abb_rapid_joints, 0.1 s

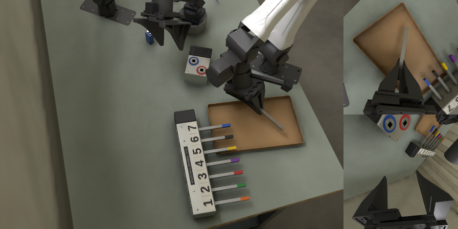R joints 74 -7 110 49 124 87, 216 19 157, 65 21 -73, 21 87 44, 75. L joints 29 -17 143 54 115 -78, 258 319 50, 19 38 -90, 95 -30 8, 7. Camera 803 286 985, -41 -19 -89, -41 91 -1
T_ROB_R: MoveAbsJ [73.5,-6.9,110.0,48.9,124.2,86.9], vmax, fine, tool0;
T_ROB_R: g_MoveTo 75.0;
T_ROB_L: MoveAbsJ [28.8,-16.6,143.4,54.0,115.2,-77.8], vmax, fine, tool0;
T_ROB_L: g_MoveTo 7.0;

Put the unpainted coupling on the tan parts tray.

T_ROB_R: MoveAbsJ [73.1,-7.5,110.9,48.9,123.1,87.0], vmax, fine, tool0;
T_ROB_L: MoveAbsJ [28.8,-16.5,143.5,53.5,115.2,-78.3], vmax, fine, tool0;
T_ROB_L: g_MoveTo 0.0;
